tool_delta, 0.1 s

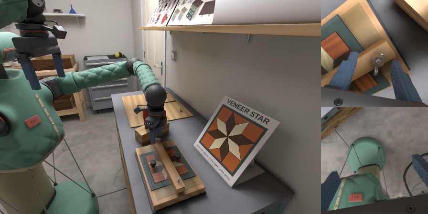R -345 143 470, 0 100 0, -2 0 -100, 110. L -19 450 575, 0 100 0, 44 0 90, 50. Camera 553, 0 45 89, 100 0 0

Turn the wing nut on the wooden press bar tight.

R500500500 L487490500
